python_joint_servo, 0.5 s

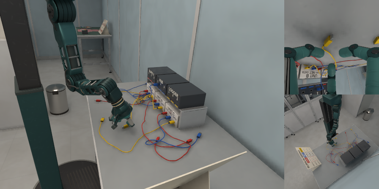R joints 73 4 105 20 -86 -162, 271 -268 47, 36 42 -83, -25 90 35, 35, tips 0 -26 136, 22 13 137, -22 13 136. Torso joints 738. Base. Camera -112 -1034 596, 48 77 -42, 85 -52 3
arm.servo_j([1.275, 0.061, 1.836, 0.346, -1.495, -2.826])
arm.gripper.move(0.035)
arm.move_thumb(0.000, -0.026, 0.136)
arm.move_index(0.022, 0.013, 0.137)
arm.move_middle(-0.022, 0.013, 0.136)
torso.move(0.738)
base.move(0.000, 0.000, 0.000)

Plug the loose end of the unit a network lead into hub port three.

arm.servo_j([1.282, 0.082, 1.879, 0.351, -1.554, -2.811])
arm.gripper.move(0.030)
arm.move_thumb(0.000, -0.024, 0.136)
arm.move_index(0.020, 0.011, 0.136)
arm.move_middle(-0.021, 0.012, 0.136)
